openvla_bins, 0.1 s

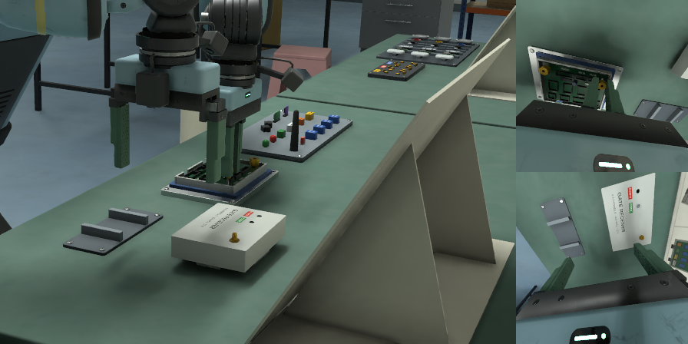R -106 -9 1003, -4 95 30, 92 15 -35, 109. L -42 -9 1230, -5 96 29, -38 25 -89, 14. Base. Camera 412, 5 -95 -30

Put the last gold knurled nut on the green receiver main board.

128 128 128 128 128 128 254 128 129 128 128 128 128 0 128 128 128
